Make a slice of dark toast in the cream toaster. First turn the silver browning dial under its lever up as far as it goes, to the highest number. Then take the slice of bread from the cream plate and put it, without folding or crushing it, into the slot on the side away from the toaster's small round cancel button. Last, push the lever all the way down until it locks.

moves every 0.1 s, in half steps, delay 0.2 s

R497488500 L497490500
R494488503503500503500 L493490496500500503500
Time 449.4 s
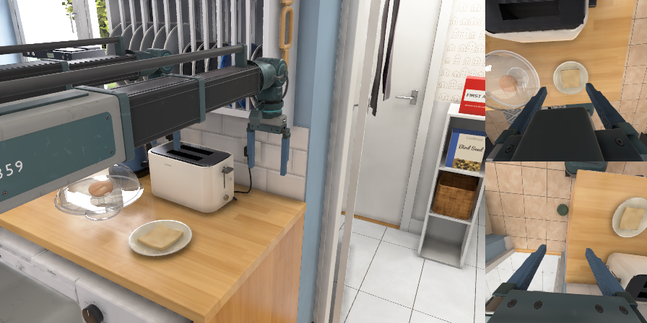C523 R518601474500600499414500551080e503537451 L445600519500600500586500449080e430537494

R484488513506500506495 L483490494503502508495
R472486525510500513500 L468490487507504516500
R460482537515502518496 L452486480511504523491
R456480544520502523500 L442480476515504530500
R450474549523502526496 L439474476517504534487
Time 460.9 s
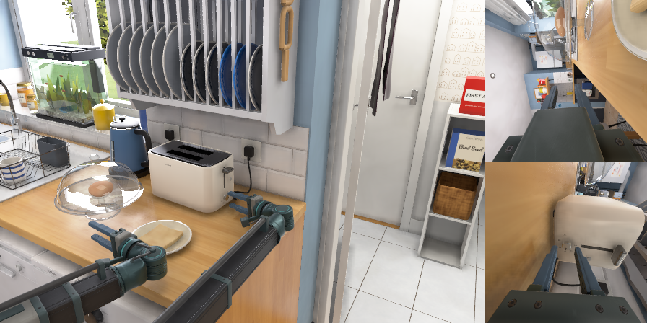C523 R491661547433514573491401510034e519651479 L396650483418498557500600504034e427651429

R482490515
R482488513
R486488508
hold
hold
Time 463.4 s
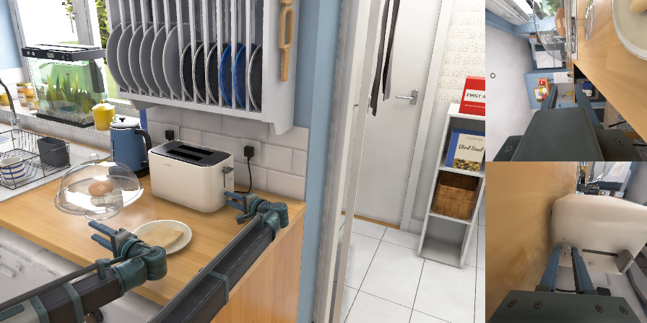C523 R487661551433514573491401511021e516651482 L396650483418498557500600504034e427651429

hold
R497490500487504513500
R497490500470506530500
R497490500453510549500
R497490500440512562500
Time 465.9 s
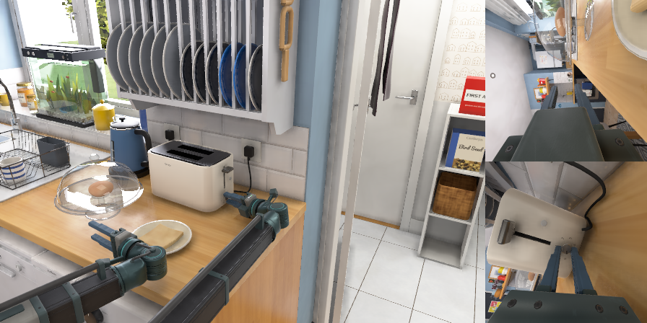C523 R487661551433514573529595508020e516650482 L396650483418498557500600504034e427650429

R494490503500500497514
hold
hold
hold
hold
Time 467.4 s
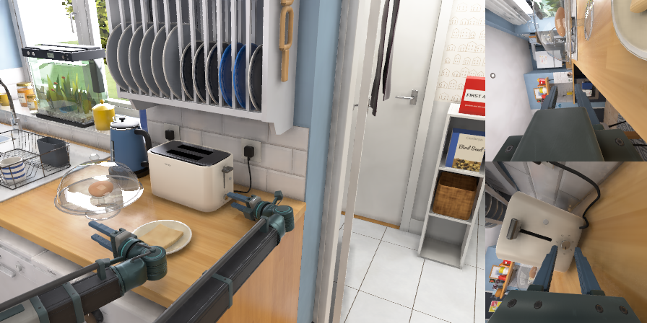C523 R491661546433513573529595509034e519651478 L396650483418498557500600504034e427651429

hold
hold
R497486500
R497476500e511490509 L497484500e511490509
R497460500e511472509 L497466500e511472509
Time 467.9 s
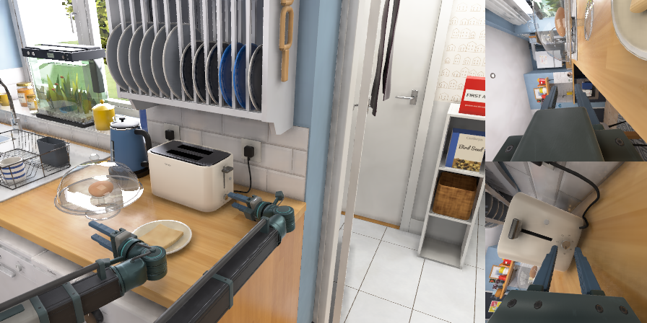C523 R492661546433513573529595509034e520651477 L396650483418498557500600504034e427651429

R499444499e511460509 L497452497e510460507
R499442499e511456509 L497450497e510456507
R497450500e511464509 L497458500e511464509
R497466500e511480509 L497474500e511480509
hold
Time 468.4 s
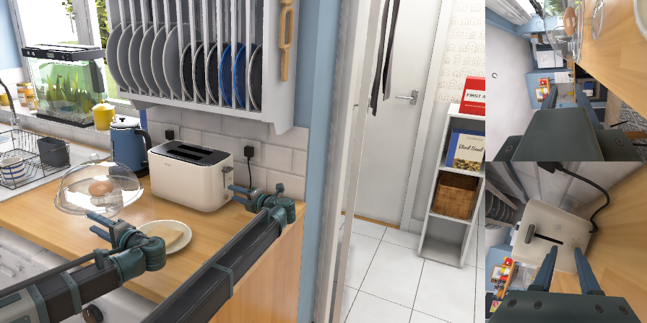C523 R492652546433513573529595509034e520643477 L396642483418498557500600504034e427643429

hold
R506488486500502500500 L504496504501500499500
R517486469500504500500 L513498510500500497500
R534486444500508500500 L527502516500498494500
R547486425500510500500 L537504523500498494500
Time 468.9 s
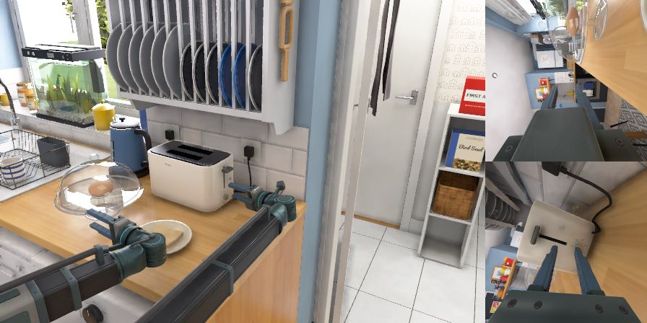C523 R493651544434513574529595509034e520641476 L397640484418498557501600505034e428641429

R554488410500512500500 L545504526501498493500
R554488407500512500500 L545506526501498493500
R557488407500514500500 L547506527500498492500
R563486410500516500500 L549506527500498492500
R567488411500516500500 L548506526500496492500
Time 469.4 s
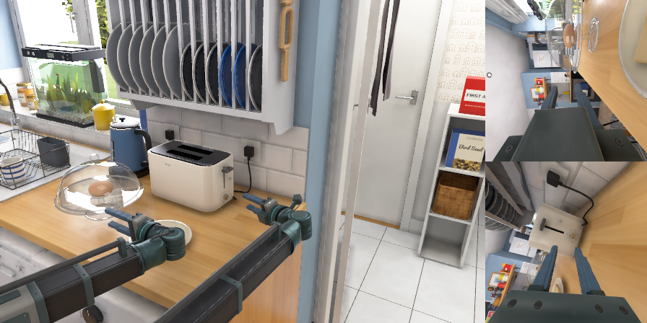C523 R506651523442513580530595506034e526641454 L408643490417502555506600505034e438641436

R568488413500514500500 L547504524500496494500
R567488411500514500500 L548504526500498494500
R564488408501516499500 L549504524501498493500
R558488405501516499500 L551504523501498493500
R556488405500516500500 L549504521499498493500
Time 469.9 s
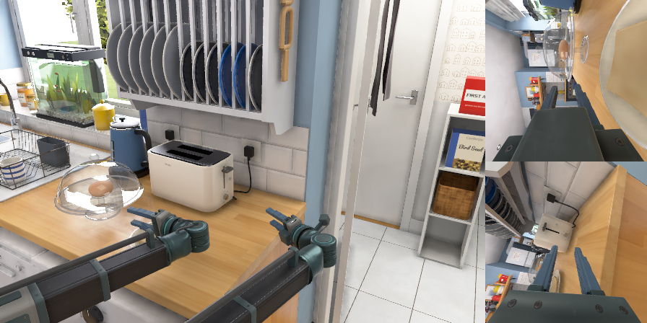C523 R524651500454513588530595501034e534641428 L422647497416507553512599505034e452641445

R554488404500516500500 L547504524499498493500
R550488403500516500500 L542504526500496492500
R547488400500518500500 L537506528500498492500
R543488398500518500500 L528508531501498490500
R540488396500518500500 L520508534500498489500
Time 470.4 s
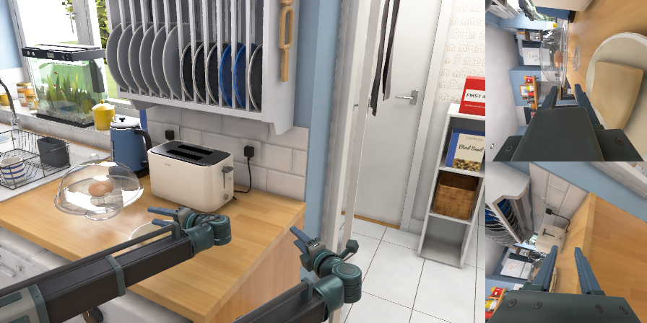C523 R539651474468513594530595497034e538641401 L435650503415513551518598506034e466641453

R537488396500518500500 L517510537500500489500
R532488398500516500500 L515508535500500489500
R524488405500516500500 L514508531501500490500
R517488427500512500500 L510504524500500492500
R509488452499508499500 L506500517500500494500
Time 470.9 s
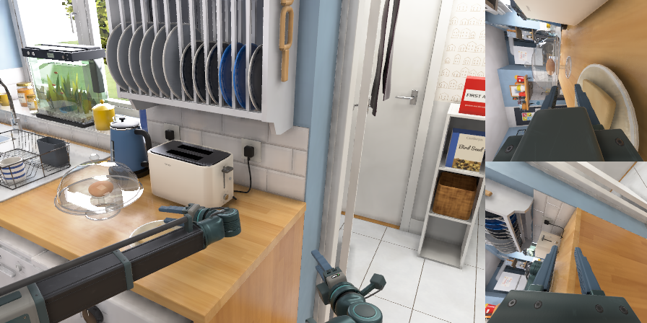C523 R549651447483513598529595492034e536641375 L441655512416520550527596507034e472641462

R504490476499504499500
hold
hold
hold
hold
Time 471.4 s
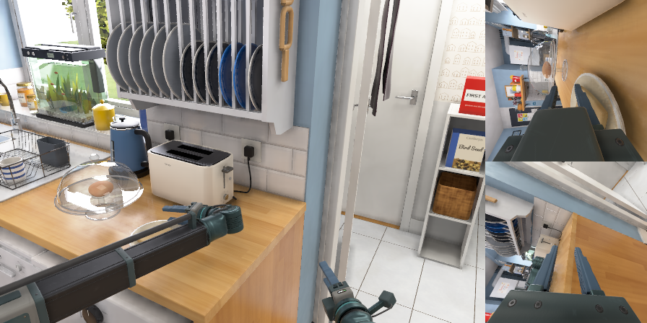C523 R551651438488513598529595490034e534641364 L443656515416523550530595507034e474641466

hold
L497496500499500499500
L496502501497500494500
L494508500496500493500
L492512497496500490500
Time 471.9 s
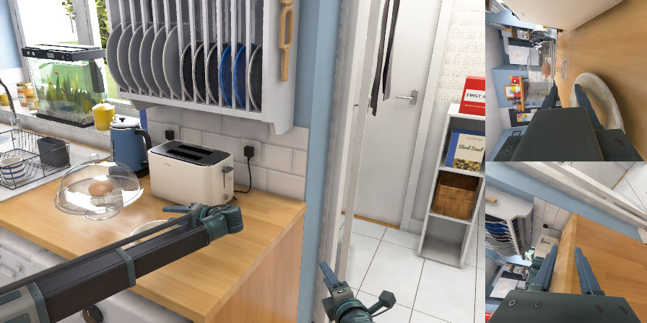C523 R551651438488513598529595490034e534641364 L443657515417524550531595506034e474641466

L489512491496500490500
L487510484494500491500
L485504479
L483498474497500497500
L482494470
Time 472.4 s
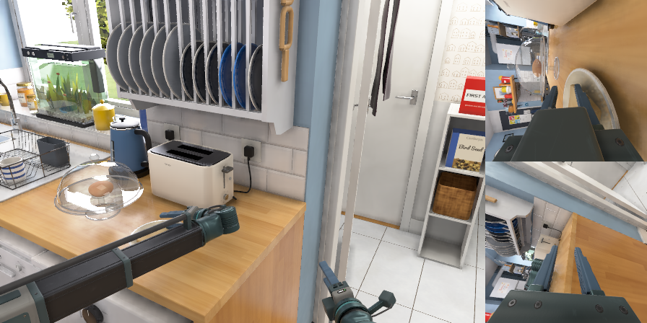C523 R551651438488513598529595490034e534641364 L441662513418532548537593502034e471641465

L482492470
L480492472
L480492472
L480492472
L480492472
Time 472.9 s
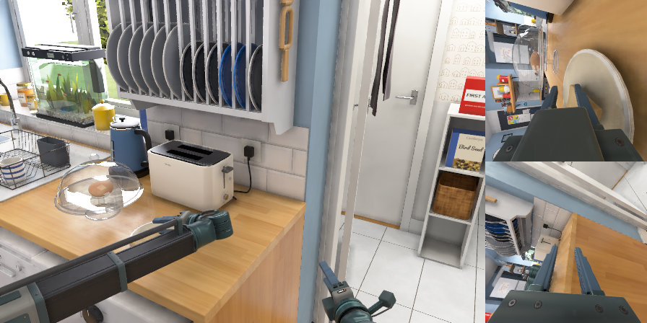C523 R551651438488513598529595490034e534641364 L436662506419533548538593501034e467641458

L482492473
L483492474
L486492480
L490492487
L496492493
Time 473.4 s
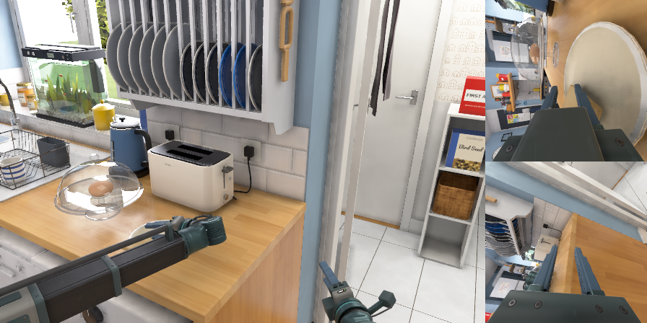C523 R551651438488513598529595490034e534641364 L432663499419533548538592501034e462641452

L497492497
hold
hold
L504486499501500501500
L513480496500502506500
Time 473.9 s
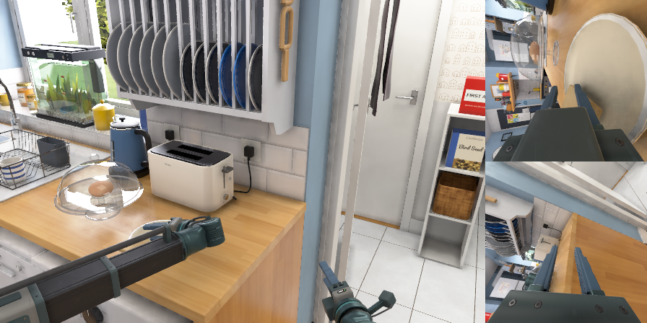C523 R551651438488513598529595490034e534641364 L432663498419533548538592501034e461641450

L524472487499504510500
L531466478496506516500
L536464465493508518500
L536464453490512521500
L526470444487514518500
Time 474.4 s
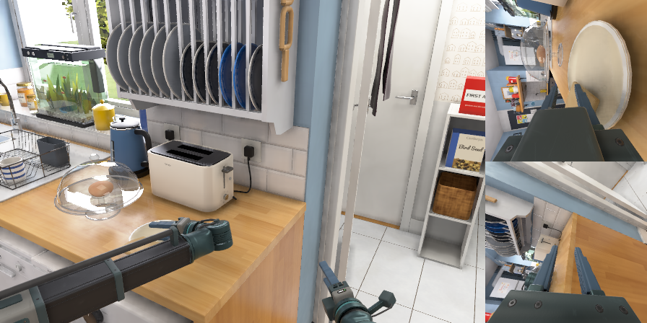C523 R551651438488513598529595490034e534641364 L438658495418526550529596498034e466641447

L513480436484514515500
L500486435484514513500
L493490434484514510500
L489494438486514508500
L488494442486512508500
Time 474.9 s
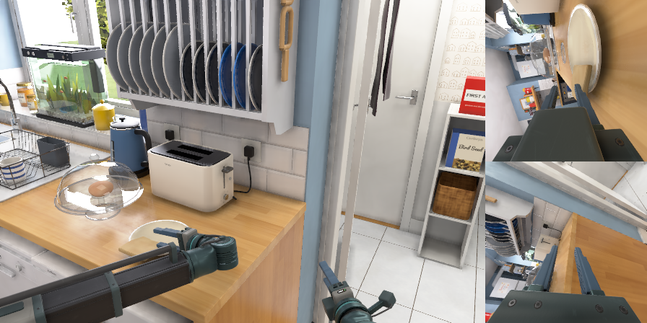C523 R551651438488513598529595490034e534641364 L442655479421520558513598484034e469641430

L489494458490510507500
L492494472493506504500
L494494486
hold
L497492500500500500500
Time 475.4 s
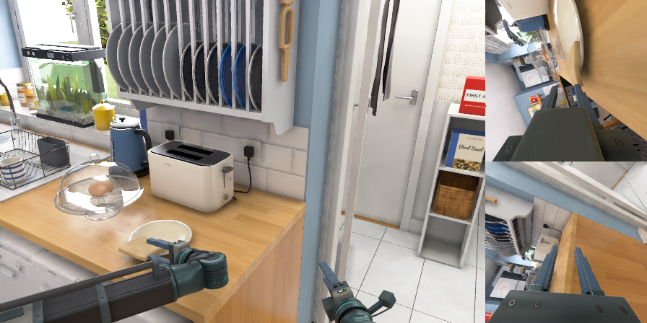C523 R551651438488513598529595490034e534641364 L440655467425521563505596474034e462641415

hold
L497494500
R497498500e513510507 L499504499e513510507
R497514500e513526507 L499518499e513526507
R497528500e513538507 L497532500e513538507
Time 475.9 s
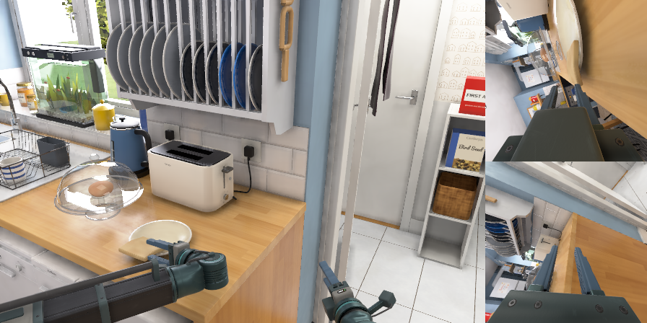C523 R551651438488513598529595490034e534641364 L440655467425522563505596473034e462641415

R499530499e511542506 L497534500e513542507
R499520499e511532506 L496524499e513532507
Re511516506 Le513516507
R496490499
R496488499 L499492499
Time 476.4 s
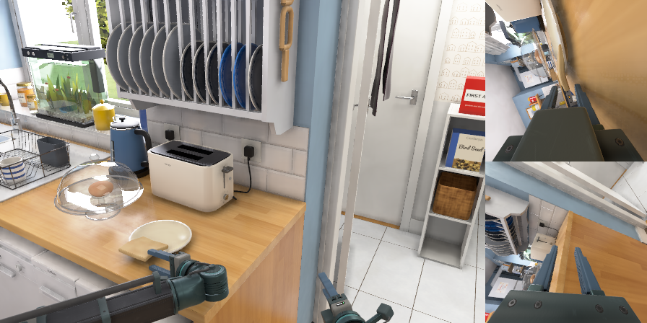C523 R551659438488513598529595490034e534649365 L440664467425521563505596473034e462649415

hold
hold
L494492503
L490492507
L484494513
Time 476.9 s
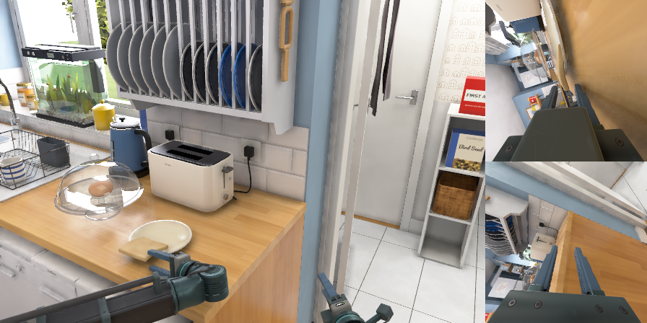C523 R551659438488514598529595490034e534649364 L440664467425522563505596473034e462649415

L480494517
L477492517
L477492517
L477494517
L479494515
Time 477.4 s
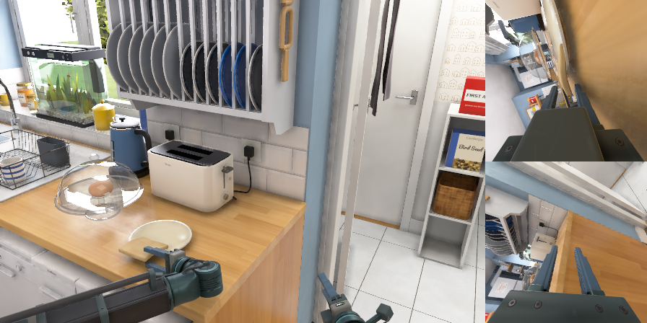C523 R551659438488514598529595490034e534649364 L436664471425522563505596473034e459649418

L477492514
L479492513
L484494510
L489494506
hold
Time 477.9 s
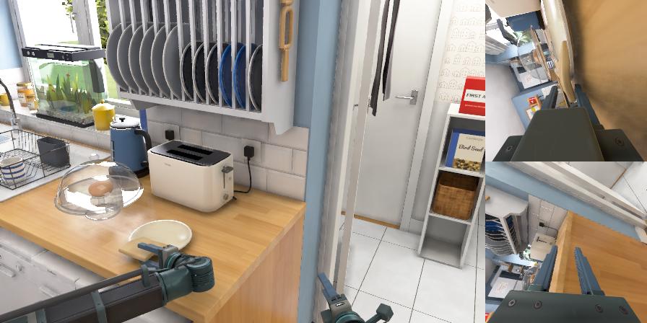C523 R551659438488514598529595490034e534649364 L431664475425522563505596473034e455649421

L496492501
L497492500500500500475
hold
hold
hold
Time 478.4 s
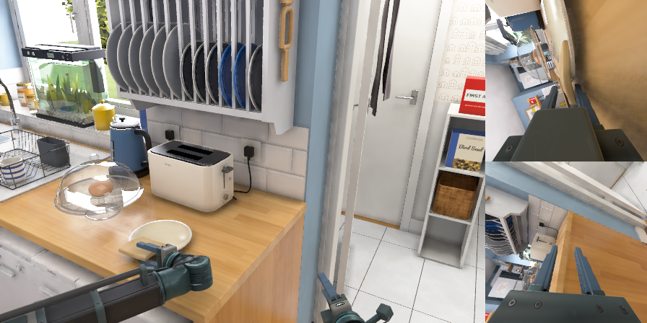C523 R551659438488514598529595490034e534649364 L430664476425522563505596473034e453649422

hold
hold
hold
hold
hold
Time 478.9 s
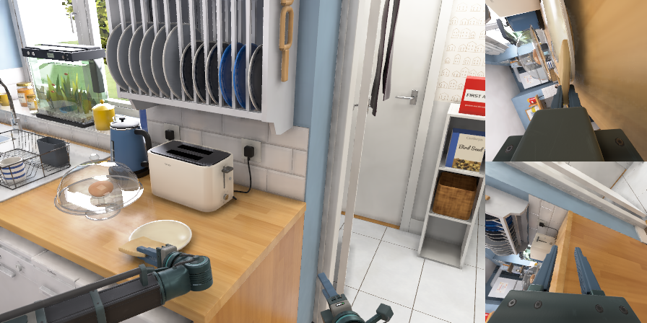C523 R551659438488514598529595490034e534649364 L430664476425522563505596473009e453649422

hold
hold
L499488501497500506500
L499484501494500511500
L500476503489502520500
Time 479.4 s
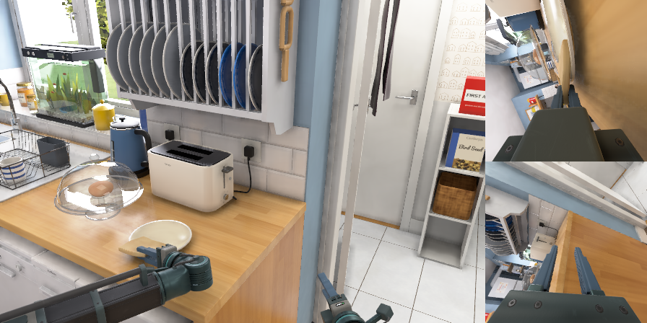C523 R551659438488514598529595490034e534649364 L430664476425521563505596473009e453649422

L501470507484504527500
L503464508481504532500
L504462510480502534500
L504462510480502534500
L504464513480500534500
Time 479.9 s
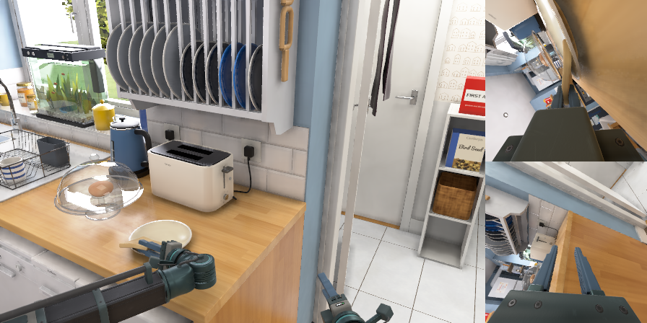C523 R551659438488514598529595490034e534649364 L431658477423513562483590461009e456649423

L506464514480500534500
L508464517479498532500
L508464517479498532500
L508464520479498532500
L508466520477496531500
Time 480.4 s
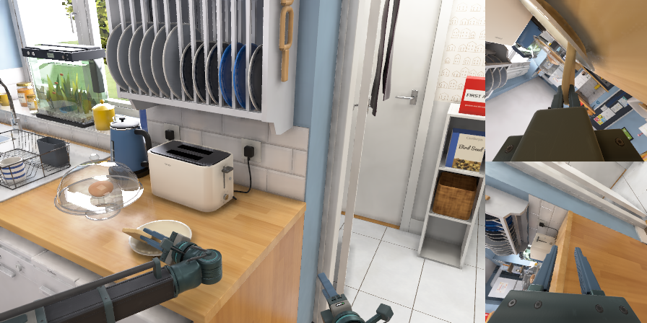C523 R551659438488514598529595490034e534649364 L434651481421501561459572445009e460649428

L510466521477496531500
L511466523477496531500
L511468523477494531500
L511468523474492531500
L513468524474492531500
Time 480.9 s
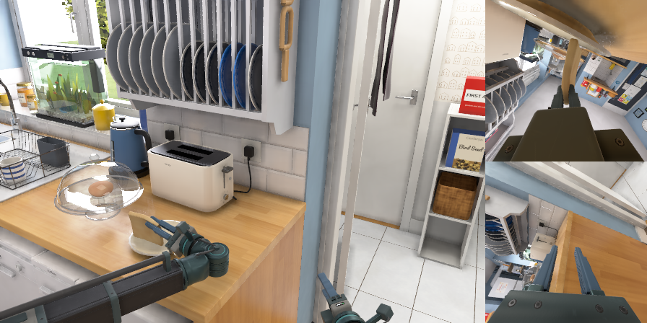C523 R551659438488514598529595490034e534649364 L437644487420490559444545430009e464649434

L511470523477492528500
L510472521480494525500
L507476516484494521500
L504480510489496514500
L500486506
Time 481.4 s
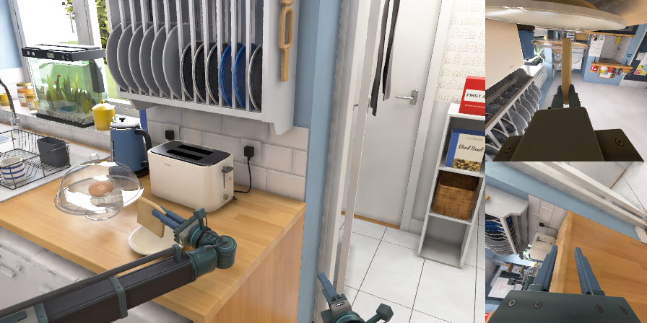C523 R551659438488514598529595490034e534649364 L441639493419482556441514420009e468649441

hold
hold
hold
hold
hold
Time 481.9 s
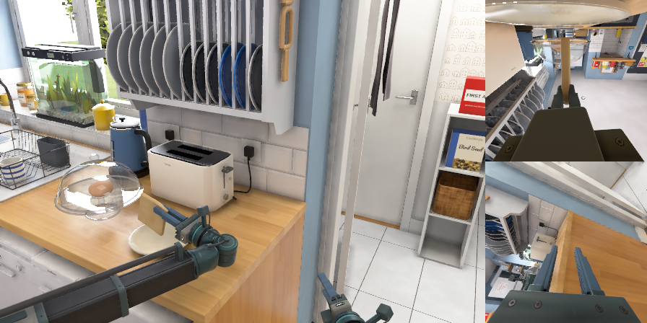C523 R551659438488514598529595490034e534649364 L441638494419480556442508419009e469649443

hold
L499490499
R497482500 L499484499
R497470500e513482507 L497472500e513482507
R497456500e513468507 L496458499e511468509
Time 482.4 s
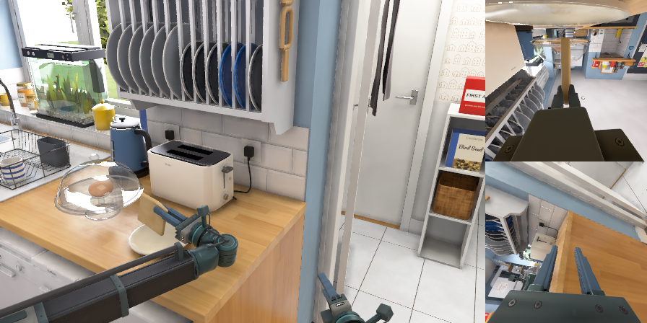C523 R551659438488514598529595490034e534649364 L441638494419480556442508419009e469649443

R499444499e513460507 L496446499e511460509
R499434499e511454506 L496436499e511454509
R499428499e511454506 L497432500e513454510
R496432499e511454506 L497434500e513454510
R496436499e511454506 L497438500e514454509
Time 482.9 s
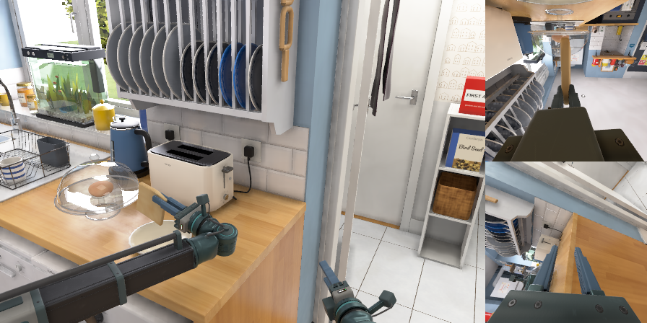C523 R551649438488513599529595491034e534641364 L441628494420479556442508419009e469641443

R497438500e513454507 L497440500e514454509
R497438500e513454507 L497440500e514454509
R497438500e513454507 L497440497e514454509
R497436500e513456507 L497440497e514456509
R499438499e513454507 L497440500e514454509
